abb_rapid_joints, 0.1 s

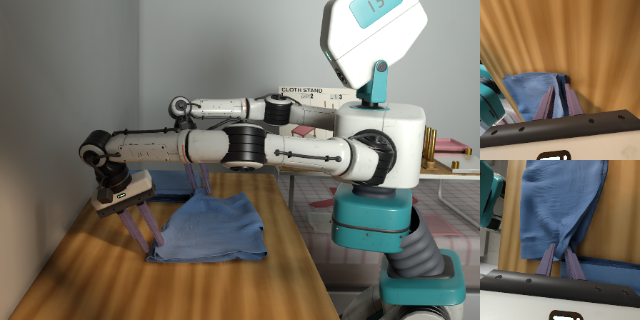R joints 96 4 -99 34 -59 103 -69, 531 -57 821, -38 19 -91, 91 24 -33, 26. L joints 104 45 -118 47 132 -102 112, 501 371 816, -30 -38 -88, 86 29 -42, 26. Torso joints 198. Base. Camera -8 1511 1288, 26 -94 -22, -96 -27 4
T_ROB_R: MoveAbsJ [95.8,3.5,-98.8,34.4,-58.6,103.3,-69.3], vmax, fine, tool0;
T_ROB_R: g_MoveTo 26.3;
T_ROB_L: MoveAbsJ [103.9,44.5,-118.3,47.3,132.4,-101.6,112.4], vmax, fine, tool0;
T_ROB_L: g_MoveTo 26.3;
Set_torso [198.5];
Set_base [0.0,0.0,0.0];

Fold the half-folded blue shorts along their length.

T_ROB_R: MoveAbsJ [95.9,3.5,-98.7,34.4,-58.6,103.3,-69.2], vmax, fine, tool0;
T_ROB_R: g_MoveTo 33.3;
T_ROB_L: MoveAbsJ [103.8,44.4,-118.3,47.0,132.5,-101.7,112.4], vmax, fine, tool0;
T_ROB_L: g_MoveTo 33.3;
